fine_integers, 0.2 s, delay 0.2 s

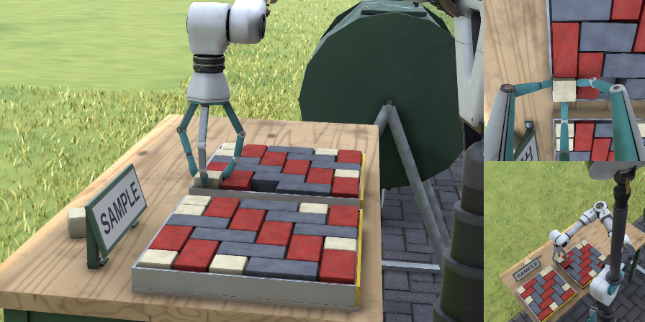R 515 -118 59, 0 1 -100, -76 65 1, 53, tips 0 -34 199, 31 17 199, -26 15 198. Base. Camera 502 1377 518, -3 -96 -28, -100 3 2
51533,-11828,5897,-13118,28532,105,5298,0,-3427,19874,3055,1654,19877,-2559,1499,19843,0,0,0

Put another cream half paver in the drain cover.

51599,-11507,5870,-13112,28534,113,6310,0,-3965,19873,3614,2042,19860,-3196,1949,19843,-7,3,-1
